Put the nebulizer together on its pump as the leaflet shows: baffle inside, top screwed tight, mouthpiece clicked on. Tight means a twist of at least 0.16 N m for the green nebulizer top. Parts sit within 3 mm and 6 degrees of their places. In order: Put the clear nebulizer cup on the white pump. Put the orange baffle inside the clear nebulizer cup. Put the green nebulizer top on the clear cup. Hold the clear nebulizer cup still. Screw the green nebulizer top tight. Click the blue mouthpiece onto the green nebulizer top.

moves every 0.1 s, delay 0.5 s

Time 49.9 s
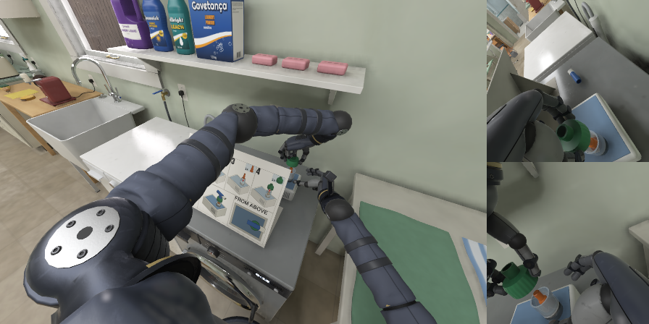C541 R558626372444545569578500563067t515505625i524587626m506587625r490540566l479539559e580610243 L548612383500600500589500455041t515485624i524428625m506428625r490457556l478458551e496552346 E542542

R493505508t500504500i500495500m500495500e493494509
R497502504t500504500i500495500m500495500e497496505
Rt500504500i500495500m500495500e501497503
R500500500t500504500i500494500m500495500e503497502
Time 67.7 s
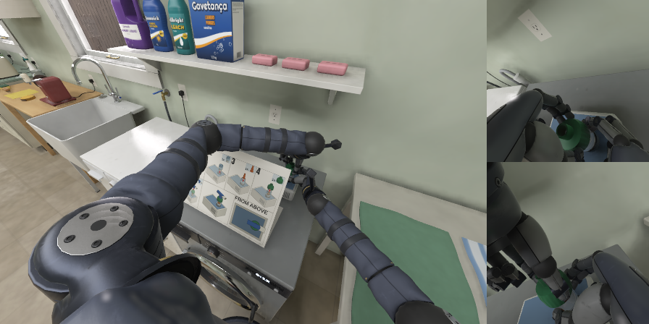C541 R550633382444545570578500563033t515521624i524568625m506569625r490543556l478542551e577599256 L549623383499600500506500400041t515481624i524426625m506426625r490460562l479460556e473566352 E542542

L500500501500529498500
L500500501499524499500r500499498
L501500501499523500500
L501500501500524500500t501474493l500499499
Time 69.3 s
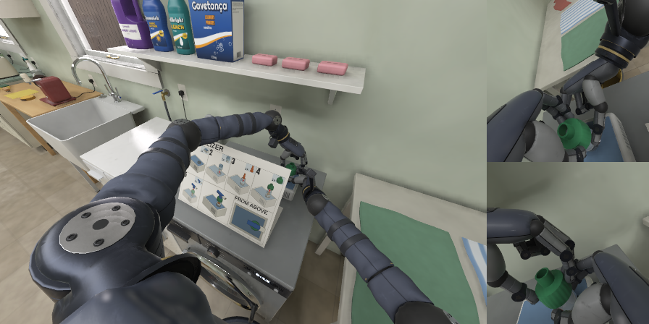C541 R550633381445545570578500562033t517520625i524567625m506567625r490543556l478542551e576599256 L549623383500600500404500526040t520481624i523425625m505427625r490458556l478458551e458566353 E542542

R500500500500500500500 L500500500500500500500
Lt491474493
Rt497530491i498486496m500490497
hold
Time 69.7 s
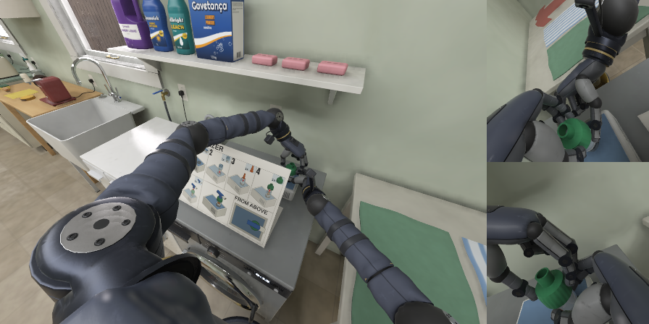C541 R550633381445545570578500562033t517519625i524567625m506567624r490543556l478542551e576599256 L549623383500600500409500542040t520481624i523425625m505427625r490457556l478458551e463567353 E542542

hold
Rt497529492i498487497m500490498 Lt495476494i500513497
Rt498514497i499494498m500495499 Lt496488498i500506499m500505499
Rt500499500i501500500m500499500 L500499500t500501500i499500500m500499500
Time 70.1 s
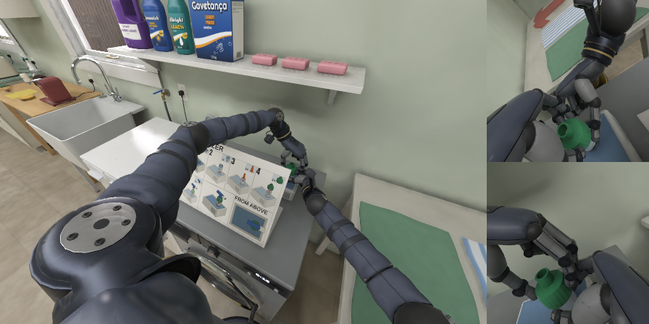C541 R551633381446545571579500561033t517519625i524567625m506567624r490543556l478542551e576600256 L549623382500600500410500543040t518481624i523425625m505427625r490457556l478458551e464567353 E542542

Rt500498500i500501500m500501500e504495501 L500497500t500502500i499498500m500498500
R500500499t500498500i500503500m500503500 L500495500t500502500i500497500m500497500
Rt500497500i500504500m500504500 L500488500t500503500i500496500m500496500
R501498498t499494499i500510500m500510500r500499502l500499502 L499481500500499500500t499508500i500492500m500492500r500501502l500501502
R506494492t499488499i500517500m500517500r500497504 L497472501500494501500t498515500i500485500m501484500r500503504l501502503
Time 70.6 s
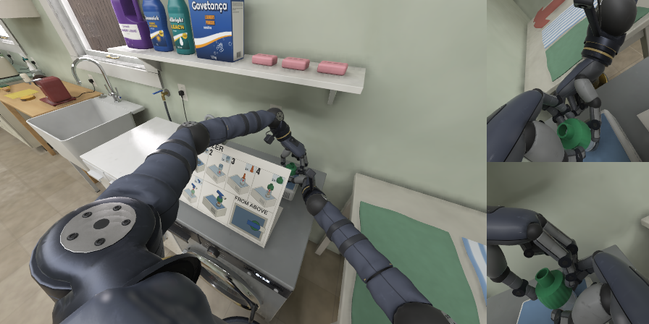C541 R550633381446545571579500561033t517519625i523567625m506567625r490543556l478542551e576600256 L549623383500600500410500543040t518481624i524425625m505427625r490457556l478458551e464567353 E542542

R513490485i500515500m500516500r500497505l501498505 L495468503500487501500t498521500i500479500m501478500r500502506l501502506
R521484475t499494500i500510500r500499506l500499503 L492476505501476502500t498521498i500482499m501477499r500501504l500501503e474484501
R526480468r500500504 L489488507501467503500i500490499m500485499l500500502e468484499
R529481466r500501503l501499503 L487495508501462503500i500494499m500493500r500500502l500500502e470486498
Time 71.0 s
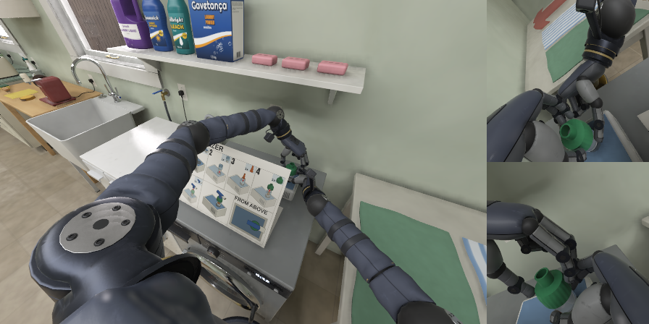C541 R550633381445545570579500562039t517516625i524570625m506570625r490543556l478542551e577599256 L549621382500600500410500544047t518484625i524422625m505424625r490457556l478458551e463566353 E542542

R529484469r500500502 L487499509501461502500e477489498
R524488477r500500502l501499503 L487500509501462502500r500500502e483490498
R516493485 L487501509501462503500r500500502l501500502e490489499
R507497493r500500501 L487501510501461503500r500500502
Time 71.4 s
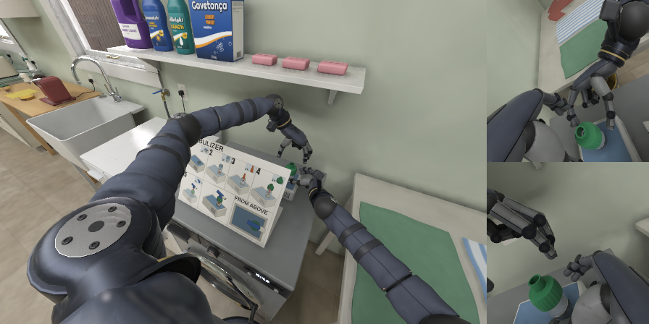C541 R555629375445545570579500562067t516505624i524587625m506587625r490540562l478540555e586599250 L547610384498600500403498525091t516506625i524400626m506401626r490460562l478460556e457560354 E542542

Rl500500501 L487500510501461503500r500500502
L487500510502461503500
L487501509502461503500
L487501509501461503500
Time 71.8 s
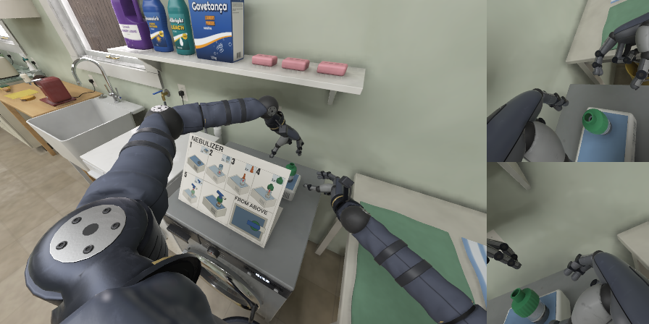C541 R567622362445545570579500562069t515505624i524588625m506588625r490540565l479539558e600596238 L541609388494600500405494469096t515512623i524394624m506394626r490460564l478460558e446556353 E542542

R501500500 L486501510501462503500e518497502
L483503511501462503500e518496502
L479505513501461503500
L473509517501461504500
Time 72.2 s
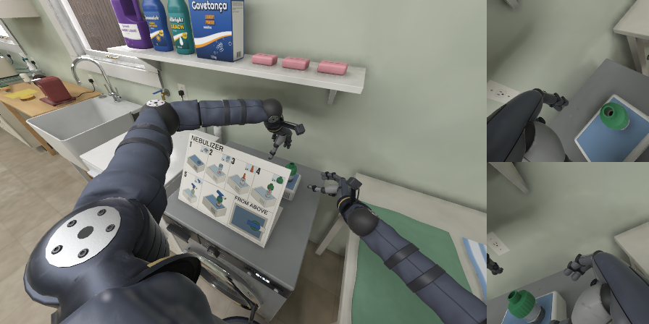C541 R569621360445545570579500562069t515505624i524588625m506588625r490540566l479539559e603594236 L535609392491600497437492423096t515512623i524394624m506394626r490460566l479460559e446552353 E542542

L467514519500461504500
L461519522501462503500
L456522525501463503500
L453522526501464503500e508511500
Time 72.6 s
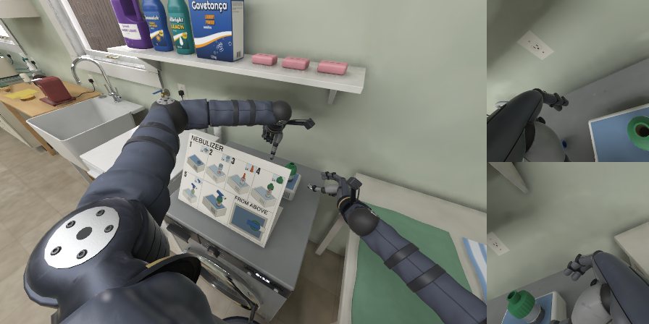C541 R569621361445545570579500562069t515505624i524588625m506588625r490540566l479539560e602594236 L528609396490599493489492401096t515512623i524394624m506394626r490460566l479460559e452551354 E542542

L455522525501465503500e514510500
L460520522501469503500
L466516519501474502500
L475512513501481502500
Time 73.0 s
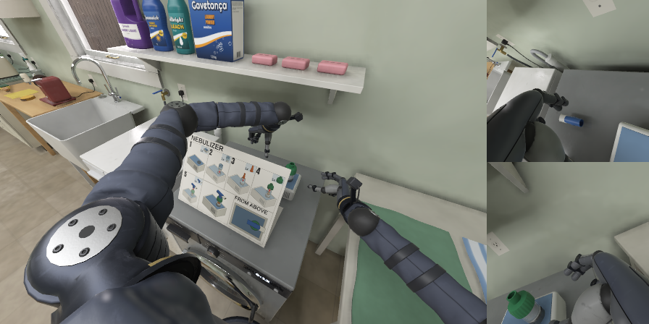C541 R569621361445545570579500562069t515505624i524588625m506588625r490540566l479539560e602594236 L515615405491599489546494411096t515512623i524394624m506394626r490460566l479460559e457554354 E542542

L484508508501488502500
L492503504501494501500
hold
hold
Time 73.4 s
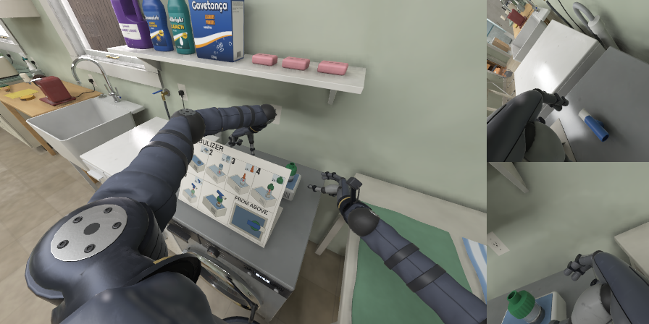C541 R569621361445545570579500562069t515505624i524588625m506588625r490540566l479539560e603594236 L496624415493599486584498445096t515512623i524394624m506394626r490460566l479460559e462559354 E542542

hold
L500500500
hold
L501500500
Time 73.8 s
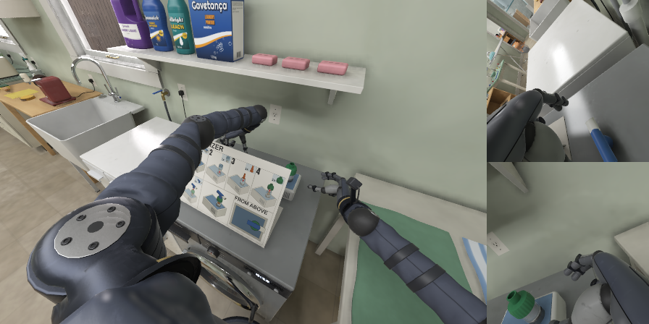C541 R569621361445545570579500562069t515505624i524588625m506588625r490540566l479539560e602594236 L488628419494599485593500464096t515512623i524394624m506394626r490460566l479460559e468563353 E542542

hold
hold
hold
hold
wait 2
